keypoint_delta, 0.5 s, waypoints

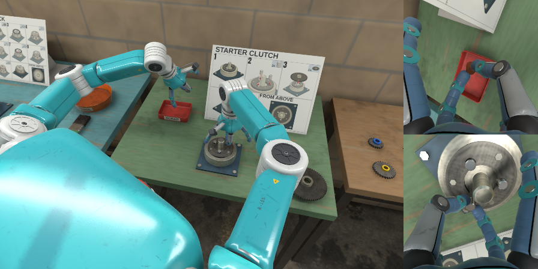R 91 672 604, 0 100 0, -4 0 100, 7, tips 0 -10 123, 76 0 122, 0 11 123, -75 0 122. L -61 587 789, 38 84 39, 74 -2 -67, 7, tips 0 10 123, 76 0 121, 0 -11 123, -76 0 121. Base. Camera 756, 0 73 69, 100 0 0

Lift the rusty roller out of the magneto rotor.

R501511500499499507500499493t500508495i500500500m500488493r499500500 L500500500495500505505500495t500492496i500500500m500512494r500500500 B500500500
